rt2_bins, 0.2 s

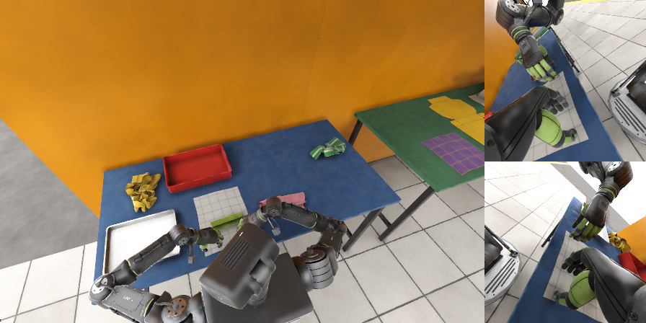R 329 -98 852, 0 1 -100, 10 99 1, 46, tips 15 16 124, 21 77 125, 4 77 125, -12 78 121, -28 80 109. L 326 88 853, 0 -1 -100, -7 100 -1, 46, tips 15 -16 124, 21 -77 126, 4 -77 125, -12 -77 121, -28 -80 109. Base. Camera -119 71 1909, 64 -20 -74, -31 -95 -2

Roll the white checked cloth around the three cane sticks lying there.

0 128 128 128 128 128 128 133 128 128 128 128 128 128 128 128 128 128 128 128 128 128 128 128 127 128 128 128 128 132 128 128 128 128 128 128 128 128 128 128 128 128 128 128 128 128 128 128
